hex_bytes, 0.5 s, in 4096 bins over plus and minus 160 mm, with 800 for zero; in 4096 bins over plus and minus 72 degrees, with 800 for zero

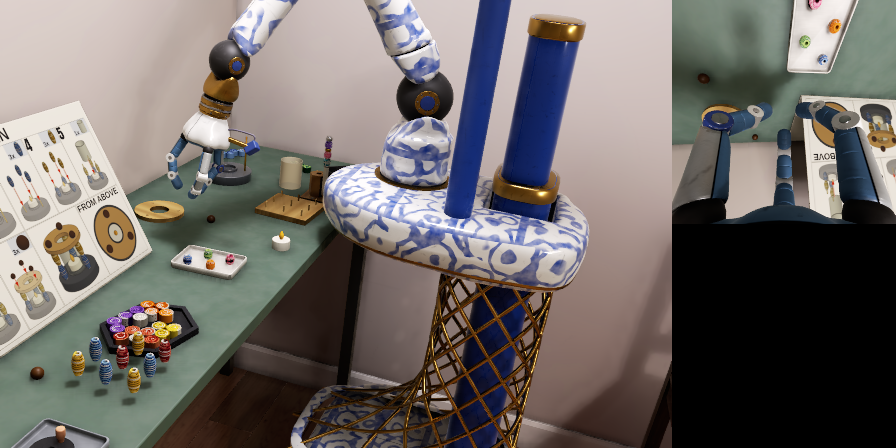R -229 499 1309, -24 97 -8, -62 -21 -75, 32, tips 0 -24 146, 21 12 147, -21 12 146. Base. Camera 1405, 4 39 92, 99 -10 0

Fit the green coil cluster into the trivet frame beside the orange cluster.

5742AA6818537C1882C6D800800800800800800800800800800800800
